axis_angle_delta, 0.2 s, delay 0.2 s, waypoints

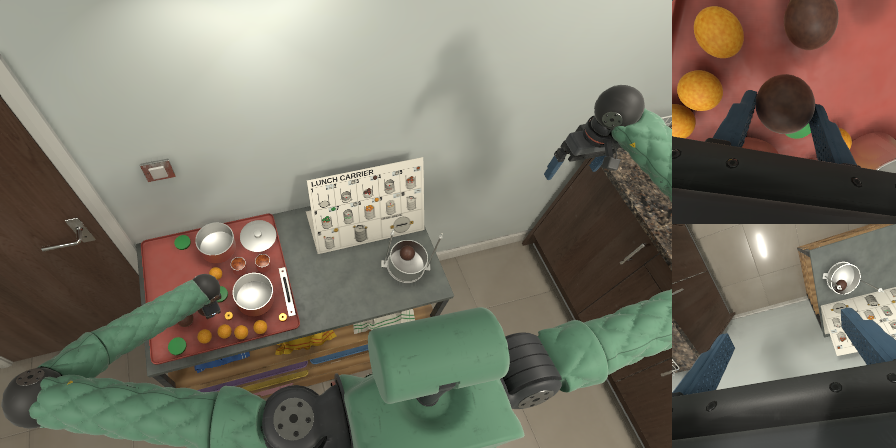R 473 -508 694, 0 0 -100, 0 100 0, 110. L 574 463 86, 15 14 -98, 94 29 19, 55. Base. Camera -71 227 1611, 49 -14 -86, -23 -97 3

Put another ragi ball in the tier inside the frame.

right position: 0.0 0.0 0.0; rotation: -0.68 0.73 0.02 0.3
left position: 0.1 -2.5 4.9; gripper: 5.3
base: 0.0 0.0 0.0
